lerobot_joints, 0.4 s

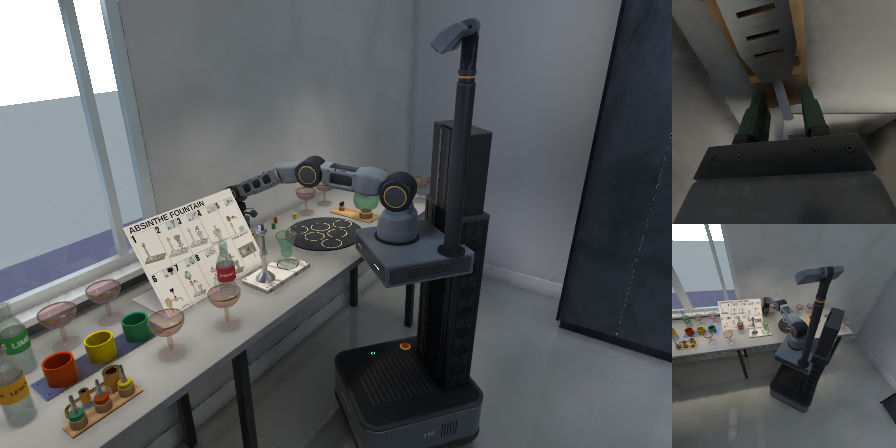R joints 35 75 41 11 64 -91, 597 -335 24, 11 14 -98, -78 63 0, 40. Torso joints 494. Base. Camera 675 1358 811, -25 -88 -40, -96 29 -2
{"j1.pos": 35.0, "j2.pos": 75.1, "j3.pos": 40.9, "j4.pos": 11.5, "j5.pos": 63.8, "j6.pos": -91.3, "grip.pos": 42, "t1.pos": 494.2, "forward.pos": 0.0, "left.pos": 0.0, "turn_left.pos": 0.0}

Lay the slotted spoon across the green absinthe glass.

{"j1.pos": 35.0, "j2.pos": 75.2, "j3.pos": 40.8, "j4.pos": 11.5, "j5.pos": 63.8, "j6.pos": -91.2, "grip.pos": 0, "t1.pos": 494.2, "forward.pos": 0.0, "left.pos": 0.0, "turn_left.pos": 0.0}
